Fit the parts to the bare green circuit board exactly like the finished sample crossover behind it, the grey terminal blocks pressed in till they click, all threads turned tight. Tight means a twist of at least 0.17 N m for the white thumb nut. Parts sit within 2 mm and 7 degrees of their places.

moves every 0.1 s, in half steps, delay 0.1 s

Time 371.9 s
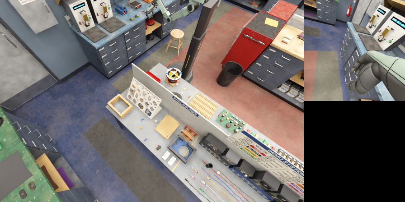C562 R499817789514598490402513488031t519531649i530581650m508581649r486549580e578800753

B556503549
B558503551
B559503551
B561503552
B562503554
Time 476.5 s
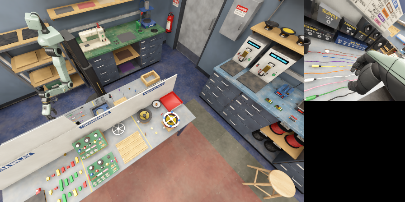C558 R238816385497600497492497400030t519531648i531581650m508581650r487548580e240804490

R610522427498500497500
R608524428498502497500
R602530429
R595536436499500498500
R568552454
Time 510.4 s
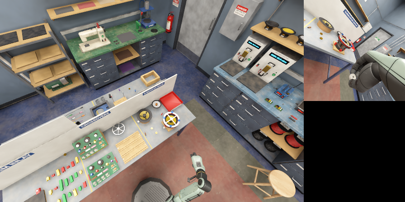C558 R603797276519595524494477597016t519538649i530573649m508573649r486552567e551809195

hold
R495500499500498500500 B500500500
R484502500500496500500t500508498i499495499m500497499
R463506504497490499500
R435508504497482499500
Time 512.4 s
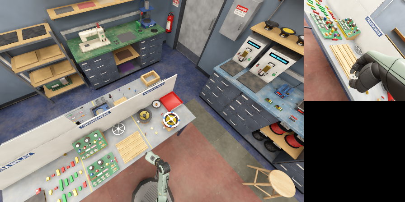C558 R503811281503598518415494552016t518538648i531573650m508573650r486552567e529812194

R368516509494462501500
R368516509494462501500
R367516508494464501500
R367516508494464501500t502512497i498493498
R368516509494464501500
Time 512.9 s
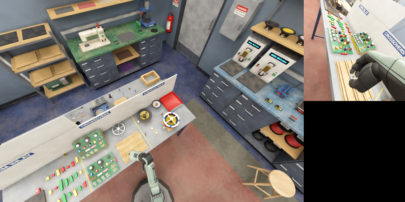C558 R470815282500599512403497523016t518538648i531573650m508573650r486552567e520808208

R368516509494464501500
R371516510494464501500
R377514509494466501500
R388512507495470503500
R395512507497472502500
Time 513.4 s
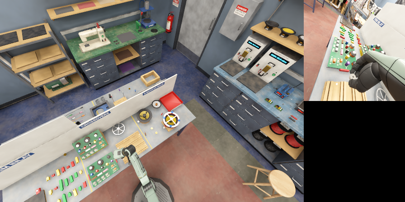C558 R431820284499600504401499486016t519538649i530573650m508573650r486552567e502798224

R406512507497476502500
R418512507497478502500
R427514507498480501500
R436522506498484501500
R446536504498488501500
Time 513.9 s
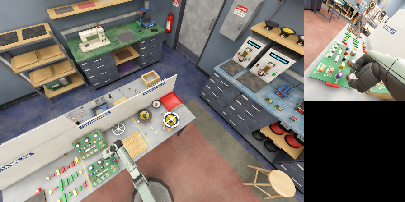C558 R406824285499600500407499464016t519538649i530573650m508573650r486552567e486784235

R465538504
R481532504
R492518502
R498506501501500502500
hold
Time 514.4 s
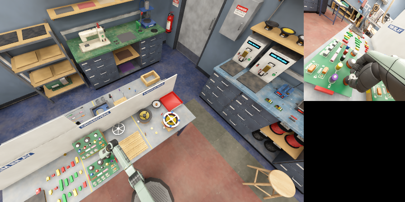C558 R398833285499600499409498459016t519538649i530573650m508573650r486552567e479778238

hold
hold
hold
R502504499
R502508499497500499500
R502508499
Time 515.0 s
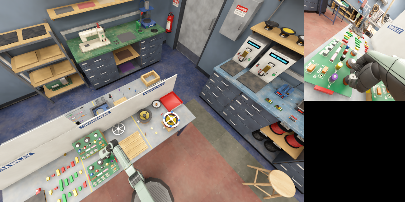C558 R398833286498600499409498458016t519538649i530573650m508573650r486552567e480778238

R500508500
R499510498
R500510500
R500510500
R500510500
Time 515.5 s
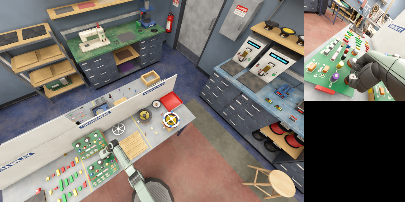C558 R398836285498600498409498458016t519538649i530573650m508573650r486552567e479777238

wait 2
Rt500508498i500495499m500497499
R500500500t500502500i500499500m500499500
Rt500499500i500501500m500501500
hold
Rt500499500i499501500m500501500
Ri500501500m500501500
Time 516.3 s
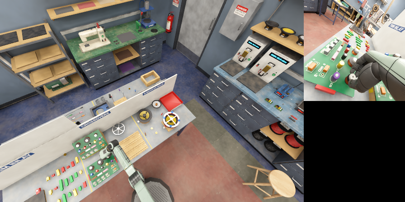C558 R398837285498600498409498458020t519536649i530575650m508574650r486552567e479777238

Rt500496500i500504500m500504500
Ri500506500m500507500r500498504
Ri500505500r500497507
Rt500499500i500502500m500502500r500497508
R500498500r500499507
Rt500501500i500499500r500499505
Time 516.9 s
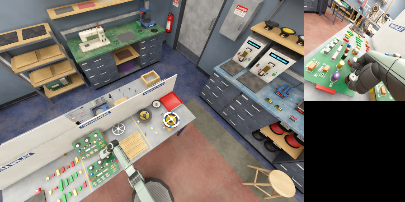C558 R398837285498600498409498458030t519532649i530581650m508580650r487549575e479777238

R500498500
R500496500r500500502
R502498496
R506504487503500501500
R513508478
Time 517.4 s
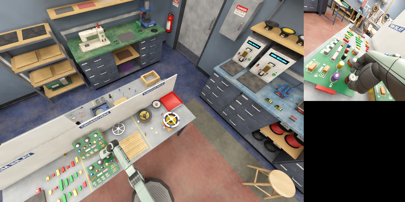C558 R398837285498600498409498458028t519533649i530580650m508580650r487549579e480778238

R524504478
R527500491
R507500519
R488502542
R481502554m500494499
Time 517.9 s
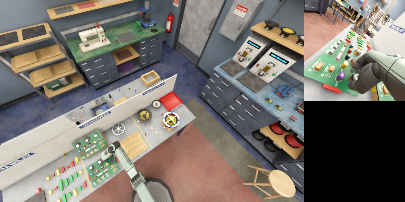C558 R401837284498600499409497458031t519533649i530580650m508585651r487549579e483783235

R477500547m500493498
R462498514i499495499m500497499
R451498476i499494499m500500499
R476498461i500499499m500501500
R512498465
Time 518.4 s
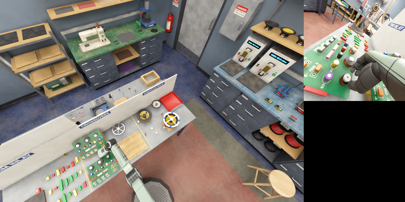C558 R392838288498600498409498458027t519533649i530579650m508578649r487549579e475770242

R518500461m500501501
R514502457t510504500
R534500470t512509499
R551500495t511513499
R531502528t503505499
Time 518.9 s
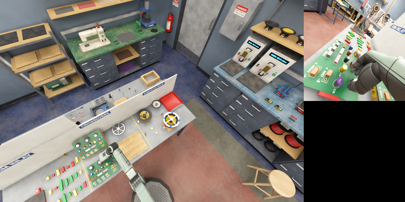C558 R399837280498600500409498458029t521532649i530579649m508580650r487549579e481782233

R500502551t498500500
R483500557t497498500
R477500551t497498500m499495498
R466498521i499496500
R454498481i499495500
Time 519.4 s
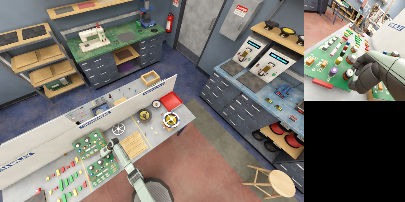C558 R397838291498600499409498458029t520533648i531582650m508580650r487549579e478773242

R471498464
R506498464
R517500462i500501500
R511502456t508504501i500501500
R529502466t511508500
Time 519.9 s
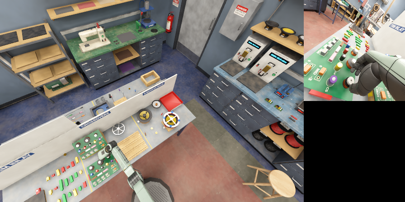C558 R394837283498600500409498459036t511524649i530579650m508579649r487549579e478777237

R552502490t511513499
R538500521t504508499
R504500546t499501500
R483500557t497498500
R480500556m500495499
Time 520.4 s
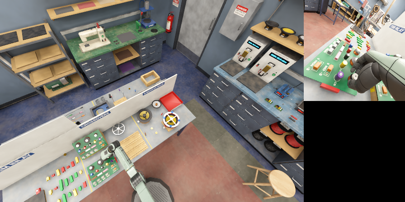C558 R400838286498600499409497458028t522535649i531580650m508584650r487549579e482781236

R470498527
R452498487i499494499
R464498463
R501500462i500499499
R518502475
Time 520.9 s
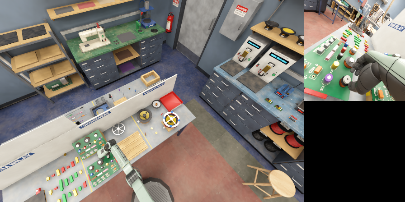C558 R392837286498600499409498458030t516530649i530579650m508579650r487549579e475771241

R515502486t507504500i500501500
Rt510505500
Rt509507500
Rt509508499
Rt508510499
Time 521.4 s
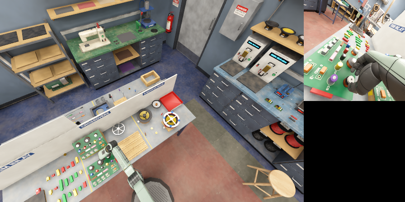C558 R395838285498600499409498458034t517527649i530580650m508579650r487549579e478777238

Rt508511498
R495500480t507513498
R493500462t506514498
R516500469t504516497
R550500493t500516497
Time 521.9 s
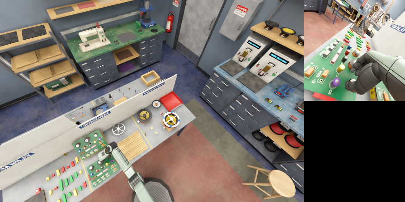C558 R395838280498600499409498458029t525531649i530580650m508579650r487549579e479779235

R545502524t497503499
R510502543t495494501
R484498554t495492502
R478500557
R470500532m499496499
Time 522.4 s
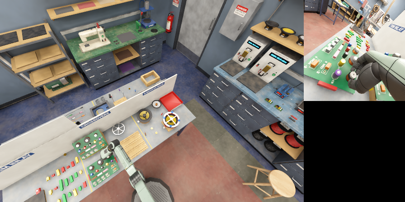C558 R399838288498600498409497458029t520535648i531584651m509581650r487549579e480778238

R455498492i499494499
R462498464t500499500m500501500
R495498461i500499500m500501500
R516500465i500501500
R514502457t506503499
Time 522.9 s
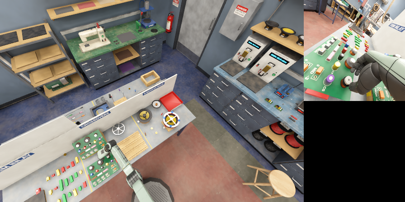C558 R393837285498600500409498459032t512529649i530579650m508580650r487549579e476774239

R521502462t510507499
R547502481t512512499
R545500513t507511499
R515500540t500502500
R488500554t497499500
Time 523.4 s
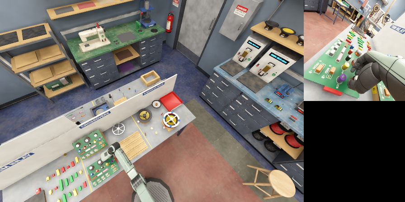C558 R401838282498600499409498458027t523535648i530580650m508583650r487549579e483784233

R480500556t497497500m500495499
R473500537m500495499
R458498500i499494499m500499500
R458498469
R489498462i500499500
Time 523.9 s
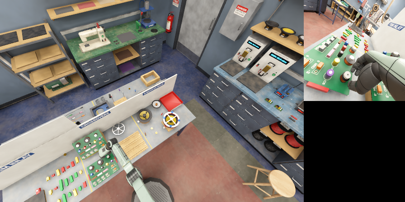C558 R393838289498600498409498458028t520533648i530580650m508579650r487549579e476770243

R516500465t500501500
R514502457
R517502459t509506500
R542502477t511511500
R548502506t508513499
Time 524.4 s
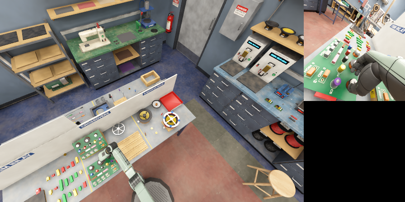C558 R397837280498600499409498458032t518528649i530579650m508579650r487549579e480781234

R522500536t501503500
R494500552t498499500
R482500555
R475500543t498498500m500495498
R460498510
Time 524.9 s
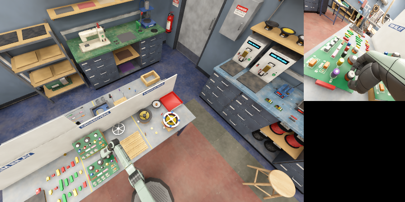C558 R398838289498600498409498458030t520533649i532584651m508580650r487549579e480776240

R454498474i499496499
R481500460i500499500m500500501
R513500464
R517500459t504503500
R516500457t510504500i500501500
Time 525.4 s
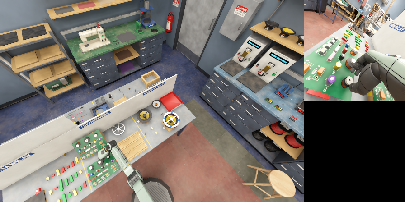C558 R394838285498600500409498459033t511527649i531579650m508579650r487549579e477775238

R537502473t512509500
R550502498t510513499
R530500531t502505499
R500500547t498500500
R491500536m499497499
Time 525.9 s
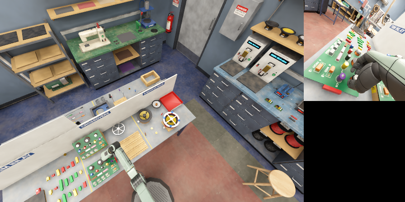C558 R401837283498600499409497458028t523535648i531580650m509584652r487549579e483783234

Rt497498500m499494497
Ri500498500m499495498
Rm500495498
R502500508
R492500526i499496499m500494498
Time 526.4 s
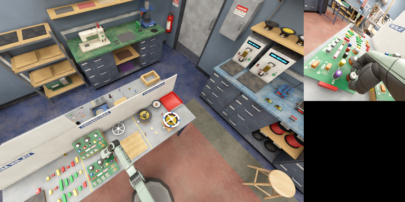C558 R400838286498600499409498458030t519533648i531582650m508582651r487549579e481779238

R482500539m500493498
R465500516m500498499
R450500479i499493499m500502501
R473500463i500499500m500503501
R512498465i500501500m500503501
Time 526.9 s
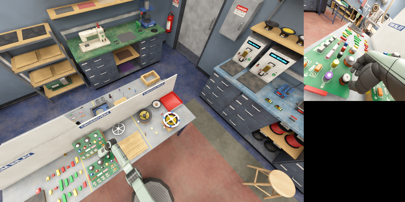C558 R391838287498600499409498458027t518532649i530578650m508578649r487549579e475770242

R520500460t503502500i500502500
R513500455t509503500
R528500469t511508500
R550502493t510513499
R536502525t503506499
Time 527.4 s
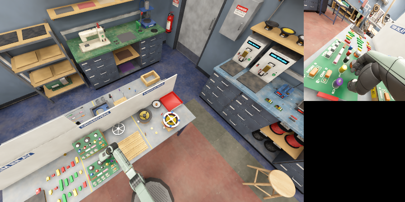C558 R397837280498600499409498458032t519529649i530579650m508580650r487549579e481782233

R504500549t499501500
R483498557t497498500
R479500555m499494498
R465498528m500496499
R450498486i499494499m500499500
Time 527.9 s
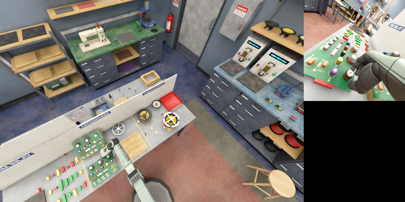C558 R397838291498600499409498458029t520533648i531583650m508580649r487549579e478774242

R468498463
R505498462
R517500462i500501500
R511502456i500501500
R529504464t514504501
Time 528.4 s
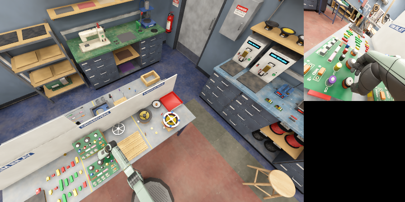C558 R393837284498600500409498458030t509530648i531579650m508579650r487549579e478777237

R559506481t519507501
R547506509t520509500
R509500541t503503500
R485500556t497499500
R478502560t494498500
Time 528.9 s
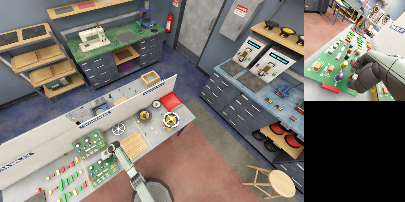C558 R400838285498600499409497458029t524534649i531580650m509584651r487549579e482781236

R469500535m499496499
R455496492i499494499m500499500
R464496463i500497500
R496498463i500499500m500501500
R522502470
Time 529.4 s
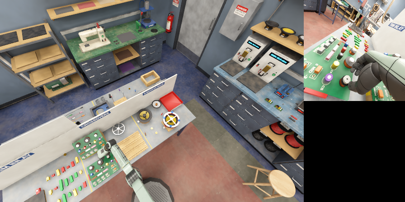C558 R392837286498600499409498458030t516530649i531579650m508579650r487549579e475771241

R530502473t506504500i500501500
R525502483t510504500
R516504504t512505500
R507502519t507505500
Rt501502500
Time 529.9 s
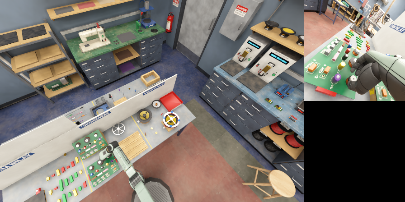C558 R397838284498600499409498458028t522533648i531580650m508580650r487549579e480779236

R501504506t498499500
R502502499t496498500
Rt497502500i500497500m500497500
Rt499504500i500495500m500495500
hold
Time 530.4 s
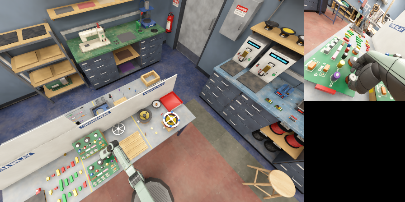C558 R398838285498600499409498458025t519534649i531578650m508578650r487549579e480778238

Rt500499500i500495500m500495500
Ri500495500m500495500
Ri499500500m500495500
Ri500499500m501500500
Rt501513497i499493498m500495497r500500499
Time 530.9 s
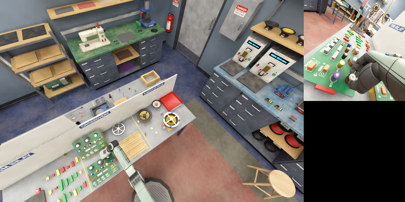C558 R397838285498600499409498458020t519534649i531574650m508572650r487549579e480778238

Rt502524493i498488496m499490495r500500496
Rt502521494i498489496m499491496
Rt502522493i498487496m499490496r500500496
Rt503522492r500500497
Rt503523492i498487495m500490495r500500497
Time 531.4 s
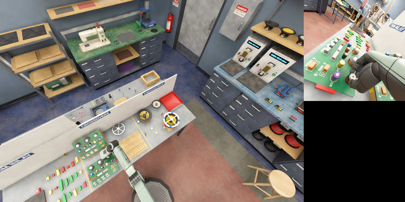C558 R398838285498600499409498458015t519538648i531572650m507571649r487549575e480778238

Rt504524492m500490495r500501497
Rt504525491i497486495m500489495r500501497
Rt504526491i497486495r500501497
Rt504529489i497484494m499487494r500501497
Rt505531487i497483493m499486493r500501497
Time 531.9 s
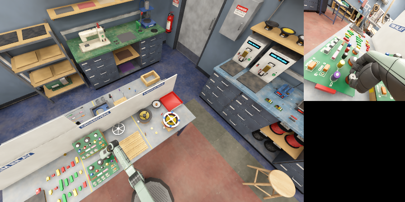C558 R398838285498600499409498458014t519538648i531572650m508571649r487550570e480778238

Rr500501498
R502498499r500501499
Rt505530488
hold
hold
R501496497500516500500
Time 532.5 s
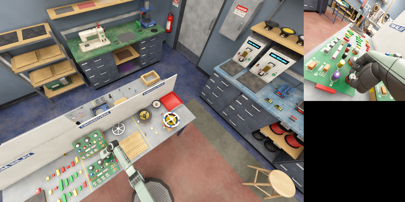C558 R398838285498600499409498458013t519539648i532572650m507570649r486551568e480778238

R501494497500530500500
R501494497500536500500
R499494498501536502500
R499494498501536502500
R500496500500536500500t508530488
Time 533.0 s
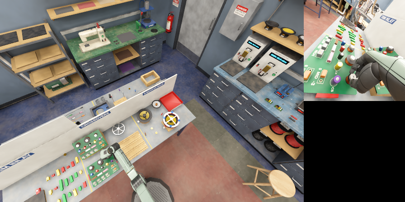C558 R398838285498600499402498482014t517539647i532571649m507572649r486551568e484786231

R500496500500536500500
R500496500503536501500
R500496500503536501500
R500494500500536500500t510530488i495484494
R499496498500534500500
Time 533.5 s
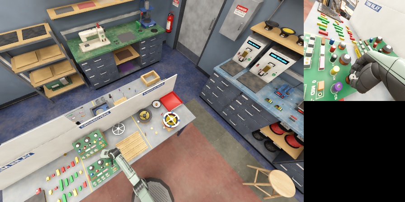C558 R398838285498600500401498513013t516539647i532571649m507572649r486551568e488793223

R499496498500534500500t512530488m500484492
R500496500500536500500
R500496500502536499500
R499496498502536499500
R501496497500534500500
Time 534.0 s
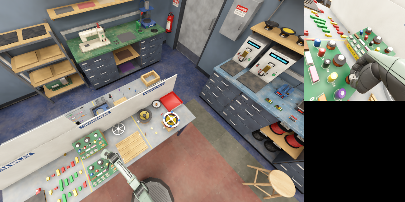C558 R398838285498600501412498547014t515539647i530571649m509572649r486551568e489797216

R501496497500522500500t514531487
R500496500
hold
hold
Rt508516495i499491497m499491496
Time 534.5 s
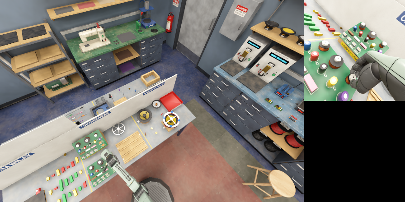C558 R398838285498600501420498560014t515539647i530571649m509572649r486551568e489798214

Rt499500500i500499500m500499500
Rt500499500i500501500m500501500
hold
Rt501500500i499501500m500501500
Ri499501500
Rt501499499i500502499m500501499
Rm500501499
